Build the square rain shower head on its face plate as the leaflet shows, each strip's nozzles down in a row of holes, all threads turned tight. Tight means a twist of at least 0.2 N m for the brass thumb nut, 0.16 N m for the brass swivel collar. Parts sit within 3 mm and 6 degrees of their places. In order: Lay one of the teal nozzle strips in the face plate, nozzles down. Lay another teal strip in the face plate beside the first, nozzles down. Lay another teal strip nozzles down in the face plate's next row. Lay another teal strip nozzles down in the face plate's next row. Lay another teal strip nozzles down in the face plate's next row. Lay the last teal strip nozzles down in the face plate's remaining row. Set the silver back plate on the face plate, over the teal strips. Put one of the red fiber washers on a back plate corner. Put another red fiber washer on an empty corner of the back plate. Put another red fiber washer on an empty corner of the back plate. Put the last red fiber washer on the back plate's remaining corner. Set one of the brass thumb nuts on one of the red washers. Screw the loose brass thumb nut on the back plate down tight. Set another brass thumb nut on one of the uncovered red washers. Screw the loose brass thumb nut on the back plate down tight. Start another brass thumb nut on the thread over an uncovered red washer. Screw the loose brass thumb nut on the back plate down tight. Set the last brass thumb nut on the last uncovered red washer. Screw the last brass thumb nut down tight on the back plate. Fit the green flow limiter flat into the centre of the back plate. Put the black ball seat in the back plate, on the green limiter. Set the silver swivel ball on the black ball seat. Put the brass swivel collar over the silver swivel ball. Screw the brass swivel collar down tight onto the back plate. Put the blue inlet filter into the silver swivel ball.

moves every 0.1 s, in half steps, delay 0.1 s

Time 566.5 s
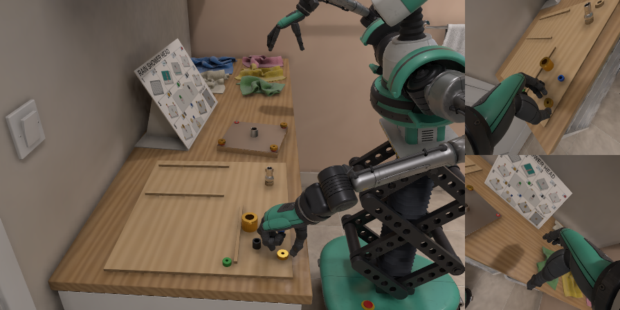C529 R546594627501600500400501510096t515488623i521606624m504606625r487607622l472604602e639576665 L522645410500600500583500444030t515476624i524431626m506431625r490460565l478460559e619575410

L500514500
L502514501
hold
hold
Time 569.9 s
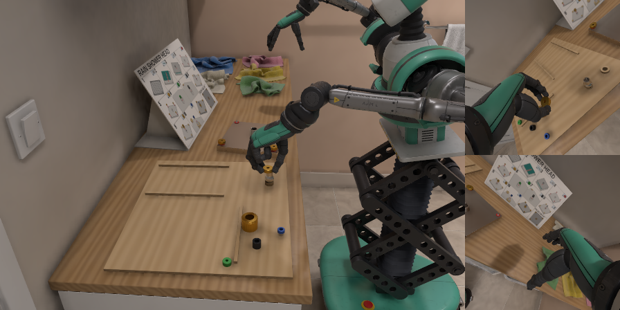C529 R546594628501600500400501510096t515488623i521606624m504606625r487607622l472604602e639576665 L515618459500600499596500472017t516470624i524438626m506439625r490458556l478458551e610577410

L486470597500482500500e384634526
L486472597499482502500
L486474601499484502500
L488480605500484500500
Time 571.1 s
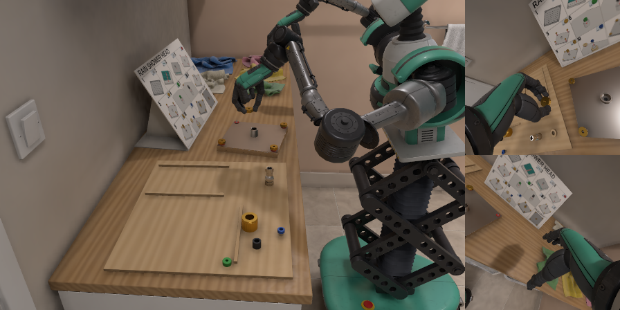C529 R546594628501600500400501510096t515488623i521606624m504606625r487607622l472604602e639577665 L506610526500600500599500510017t516470624i524438626m506439625r490458556l478458551e551593454

L488528598502484501500e470476589
L487534595502484501500e477496596
L488542593502484501500e485508598
L491550593500484500500e492500595
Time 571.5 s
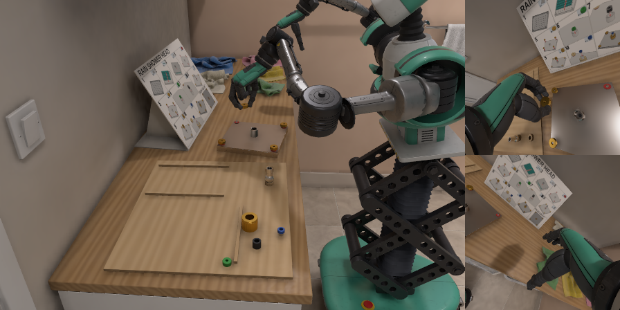C529 R546594628501600500400501510096t515488623i521606624m504606625r487607622l472604602e639576665 L503617547500600500597500523017t516470624i524438626m506439625r490458556l478458551e546591475

L491556588500484500500e497494594
L490560583502484501500e505504589
L490564575503484499500e511514586
L492564568503486499500e515504579
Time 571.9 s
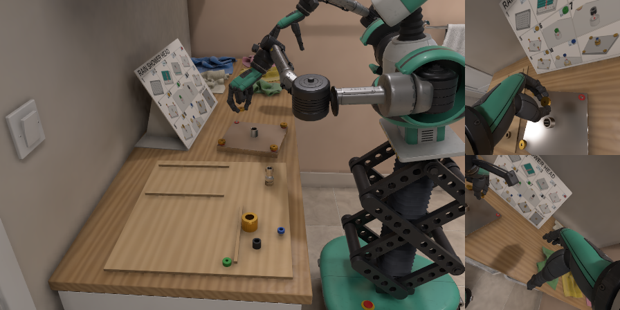C529 R546594628501600500400501510096t515488623i521606624m504606625r487607622l472604602e639576665 L501630566500600499594500535017t516470624i524438626m506439625r490458556l478458551e546591495

L494554552502488501500e516492563
L497536536502492501500e513490545
L500518516e505496522
hold
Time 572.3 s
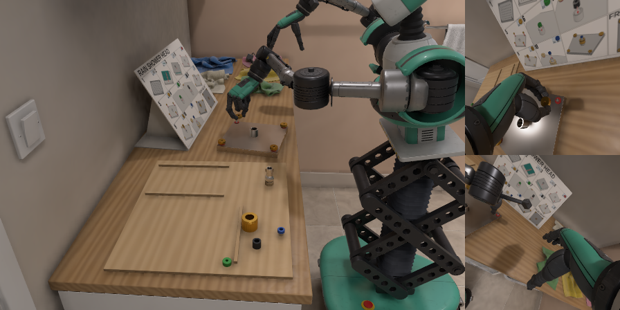C529 R546594628501600500400501510096t515488623i521606624m504606625r487607622l472604602e639576665 L499639576500600499590500543017t516470624i524438626m506439625r490458556l478458551e549589506

hold
L500500500
hold
hold
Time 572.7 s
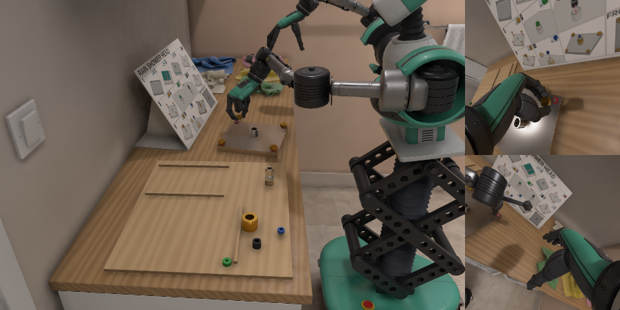C529 R546594628501600500400501510096t515488623i521606624m504606625r487607622l472604602e639576664 L499640576500600500591500542017t516470624i524438626m506439625r490458556l478458551e549589506

Lt500485496r500499500
hold
hold
L499500502
L497500505
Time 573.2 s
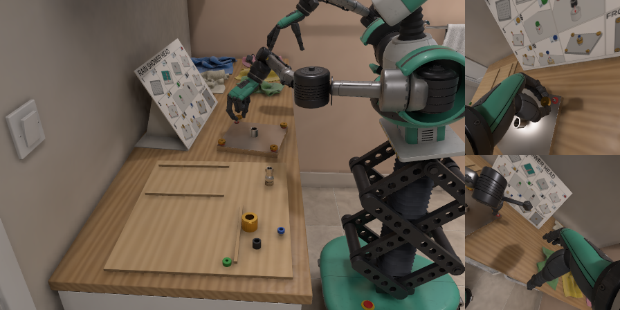C529 R546594628501600500400501510096t515488623i521606624m504606625r487607622l472604602e639576665 L499640576500600500591500542017t516470624i524438626m506439625r490457556l478458551e549589506

L496502507
L496502507500498500500
L496500507
L495500509
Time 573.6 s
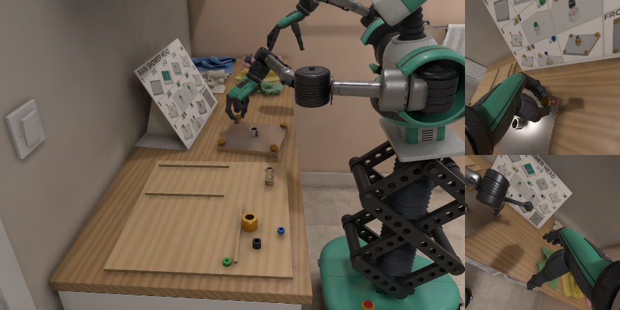C529 R546594628501600500400501510096t515488623i521606624m504606625r487607622l472604602e639576665 L498640578500600500590500543017t516470624i524438626m506439625r490457556l478458551e550590507

L495502509
L496504507
L500506504
L500508500
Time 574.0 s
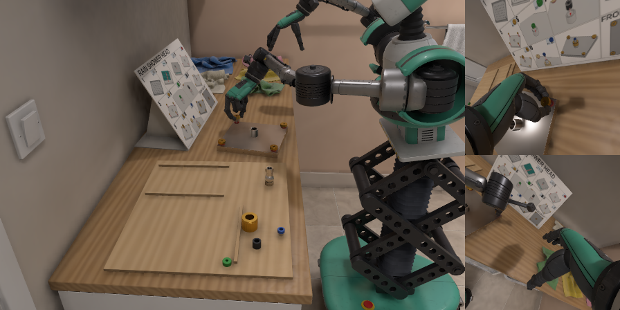C529 R546594628501600500400501510096t515488623i521606624m504606625r487607622l472604602e639576665 L497641580500600500590500543017t516470624i524438626m506439625r490457556l478458551e551590510

L500508500
L500508500
L500508500
L501510498
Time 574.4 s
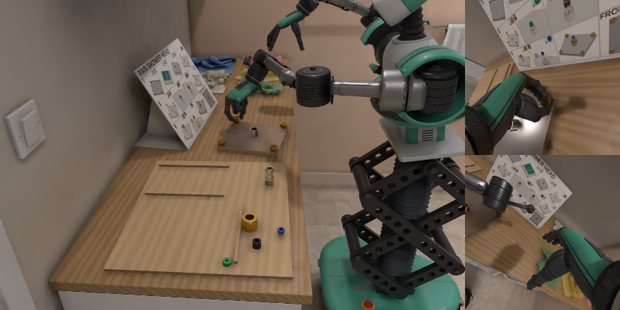C529 R546594627501600500400501510096t515488623i521606624m504606625r487607622l472604602e639576665 L497643580500600500590500543017t515470624i524438626m506439625r490457556l478458551e551591510

L501508498
L500498500
Lt500485495m500506498
hold
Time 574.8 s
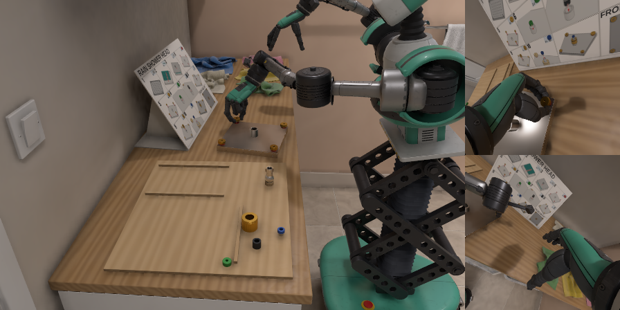C529 R546594628501600500400501510096t515488623i521606624m504606625r487607622l472604602e639576665 L497643580500600500590500543017t515471625i524438626m506439625r490457556l478458551e551591510

hold
hold
hold
L500500500500546500500t500492498i499504499m500503499
L500500500500594500500t500500501i500500501m500501500
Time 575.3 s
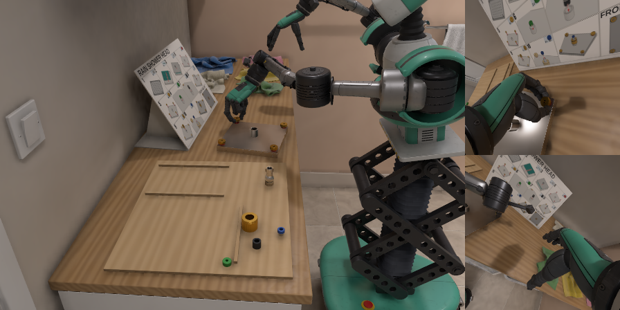C529 R546594628500600499400501510096t515488623i521606624m504606625r487607622l472604602e639576664 L497643580500600500595500531017t515471624i524438626m506438626r490457556l478458551e549591506

L501500498501610498500t500501500i500499500m500499500e473498393
L501500498501610498500
L503500499503610499500
L502498501503610499500e497504440
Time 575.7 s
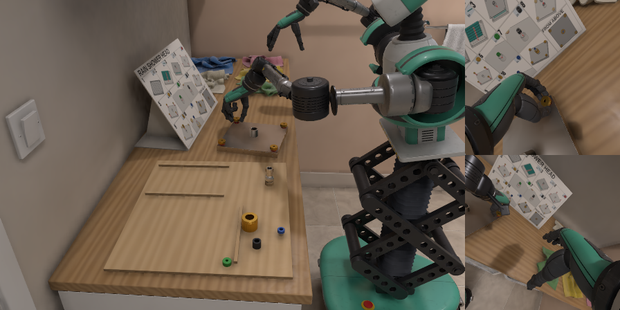C529 R546594627501600500400501510096t515488623i521606624m504606625r487607622l472604602e639576664 L497644579501600499587499451021t515472624i524435626m506437626r490457556l478458551e546592486

L502498501502602501500t500499500i500503499m500501500
L500496500503594502500t500498500
L500496500503590499500t500502500i500499499m500497499
L499496502503588499500t500503500i499498499
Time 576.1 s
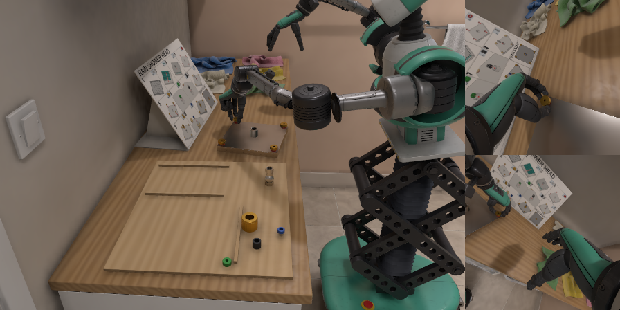C529 R546594628501600500400501510096t515488623i521606624m504606625r487607622l472604602e639576665 L497644579500600499533499406021t515471624i525434626m506436626r490457556l478458551e546595484

L499498502503576499500m500497499
L500500500501514498500e501496510
L503502499500448500500i500499500m500498500r500500503l501502502
L502500497500420500500m500499500r500501504l500501503
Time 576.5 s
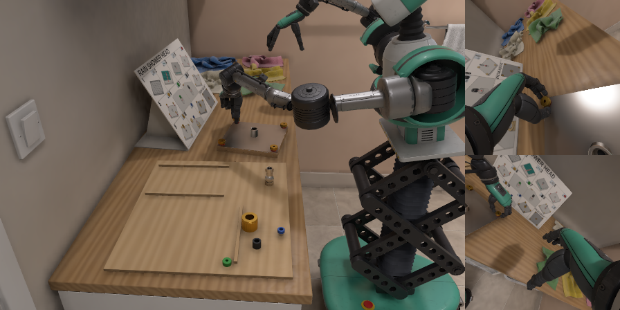C529 R546594628501600500400501510096t515488623i521606624m504606625r487607622l472604602e639576665 L496644579500600499521499402026t515474624i524433625m506433625r490457557l478459551e546595486

L504500498502416501500r500502507l501502506e497488470
L502500501500414500500r500501504l500501504e502512492
L502500501500408500500r500499503
L501500503500400500500r500500502l500500502
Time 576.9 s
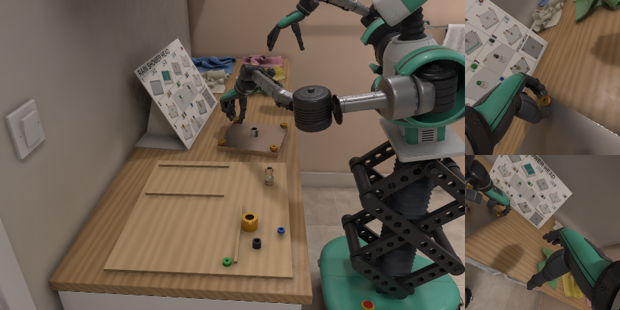C529 R546594627501600500400501510096t515488623i521606624m504606625r487607622l472604602e639576664 L497644579501600500576500436027t515474624i524432625m506432625r490459563l478461557e546595484

L501500503500394500500r500501503
L501498503497390501500t500499500i500501500m500501500l501500503
L501498503497388501500t500495500i500504500m500505500r500501502
L501498503497394501500i500504500
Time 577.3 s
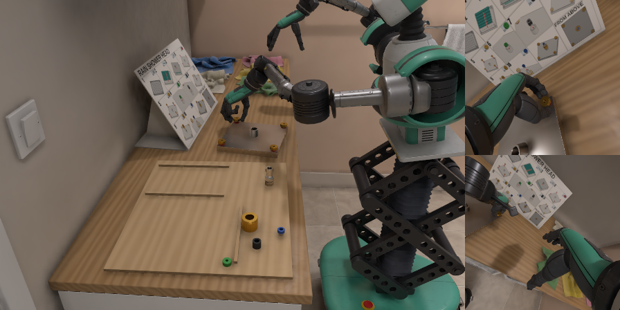C529 R546594627501600500400501510096t515488623i521606624m504606625r487607622l472604602e639576665 L497644580500600501599500511024t515473624i524433625m506434625r490460566l479461559e548595500

L503500499497464501500t500498500i499500500m500501500e511494539
L503500499497552501500t502488497i499503499m500503498r500500498l500500498
L500500496498598499500t502483495i499506498m500506497r500500497
L500502493501608498500t502481493i499508497m499507496l501500497e482504405
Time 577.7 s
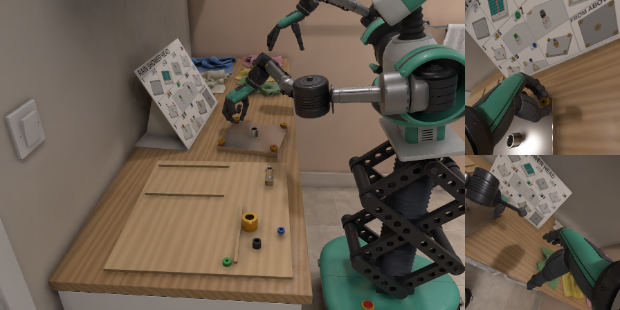C529 R546594628501600499400501510096t515488623i521606624m504606625r487607622l472604602e639576665 L497644580500600500600500504019t516470624i523436625m506436625r490460565l479461559e548595501

L498500496501608498500t500481493i499508498m499508497r500500497
L499500497500608500500t499480493i499510497m500510497r500500497l501499498
L497498498502602501500t499478492i498512497m500511497r500500497l500500498e498502461
L497498498503594499500t499479493m500511496r500500497l500500498
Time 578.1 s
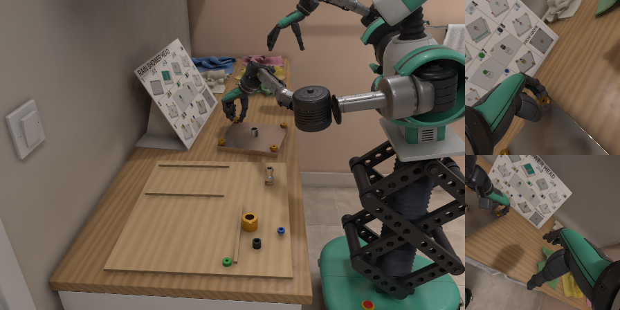C529 R546594628501600500400501510096t515488623i521606624m504606625r487607622l472604602e639576665 L497644579500600499566499425016t517468624i524437625m506437625r490460561l479460556e546596483

L497498498503588499500t499486495i499507498m500507497r500500499l500500499
L496498500502588501500t500497499i500502499m500501499r500500501l500500501
L494498499500586500500t500501500i501499500m500499500
L496498500501536498500t500501500i500498500m500498500
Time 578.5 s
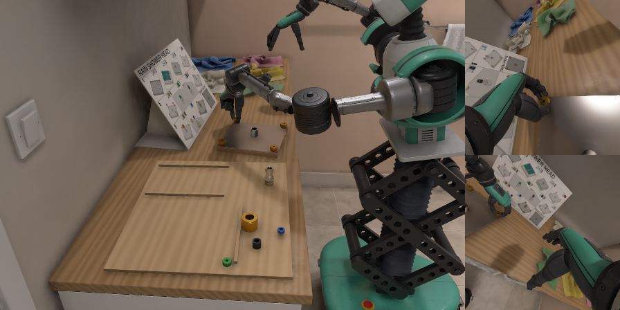C529 R546594628500600500400501510096t515488623i521606624m504606625r487607622l472604602e639576665 L497644579499600499506499400019t518469624i524435625m506436625r490460561l479460556e547598490

L500500500503466499500t499501500m500498500e496492472
L504500498500424500500
L505500499501414498500e497488463
L503500502501412498500e500510488
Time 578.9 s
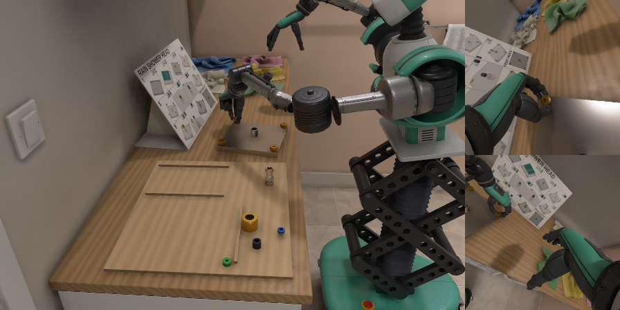C529 R546594627501600500400501510096t515488623i521606624m504606625r487607622l472604602e639576664 L497644579500600500547500412022t517470624i524433625m506434625r490460561l479460556e546596483

L501500503500406500500
L501500503500400500500
L500498500500394500500
L502498501498392499500t499501500i500499500r500500502l500500502
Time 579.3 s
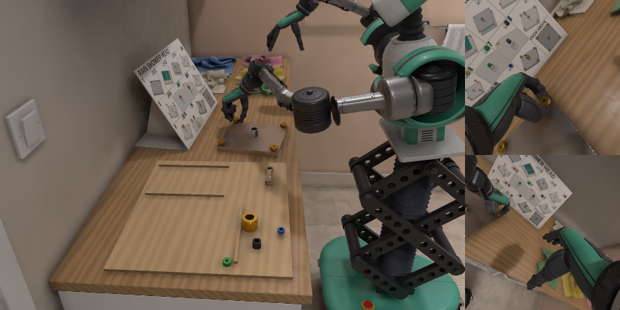C529 R546594627501600500400501510096t515488623i521606624m504606625r487607622l472604602e639576665 L497644579500600501594500466022t516471624i524434625m506434625r490460561l479460556e546597489

L501498503498390499500t499500500m500499500r500500505l500501504e517490599
L501500503498390499500t500486496i499506498m500506498r500499503l500500502e525472610
L502500501497446501500t503471490i498514496m500513495r500499499l501500499
L500500500497534501500t505461481i497519493m499518492r500500497
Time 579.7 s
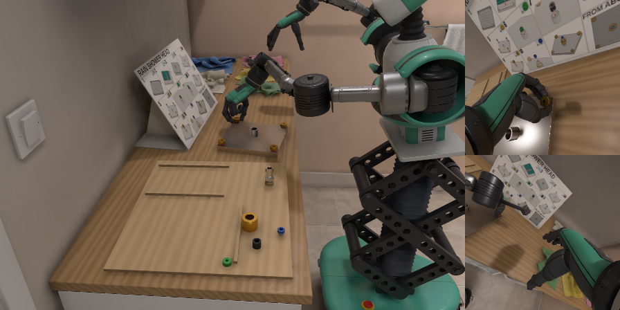C529 R546594628501600500400501510096t515488623i521606624m504606625r487607622l472604602e639576665 L497644580500600501595500531017t514468623i523436624m506437624r490460565l479461558e549594506

L498498496498592499500t506465483i498516494m499515493r500500497l501499497
L498498496498608499500t505467485i498515495m500514494r500500497
L498498496500610500500t504470487i498514496m500512495r500500497l500500498
L498498499501608498500t502473489i498513496m500510496r500500497l500500498
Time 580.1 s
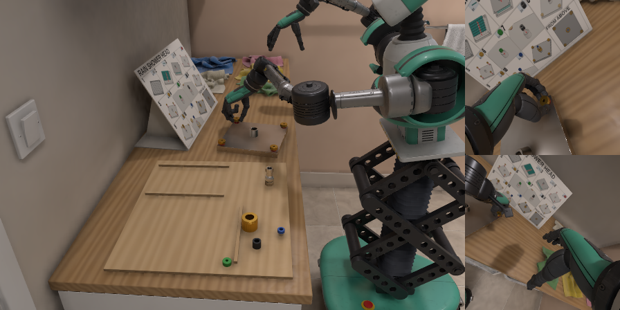C529 R546594627501600500400501510096t515488623i521606624m504606625r487607622l472604602e639576664 L497644579500600499591500459016t516468623i523436625m506438624r490460561l479460555e546596488

L498498499501602498500t501479492i499509497m500507497r500500497l500500498
L497498498503596499500t500484495i499508498m500506498l500499498e500504481
L497498501503590499500t500489497i499505499m500504499
L497498501502588501500t500496499i499502499m500502499r500500501l500500501
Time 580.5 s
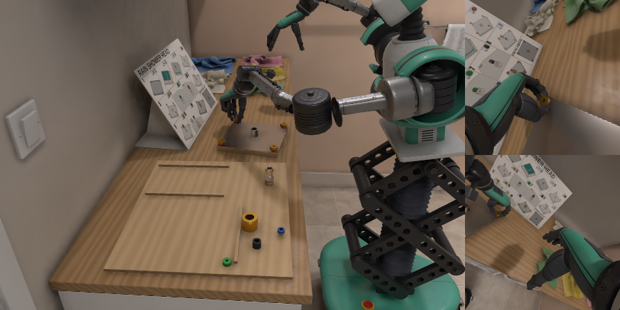C529 R546594627501600500400501510096t515488623i521606624m504606625r487607622l472604602e639576665 L497644579500600499541499409017t516468624i523435625m506437624r491460558l479459553e546597484

L496498500502588501500t500500499i500500499m500500499
L497498501t500501500i500499500m500499500
L500498500501480498500t499501500i500499500m500498500e498492485
L503498499501430498500t499501500i500498500
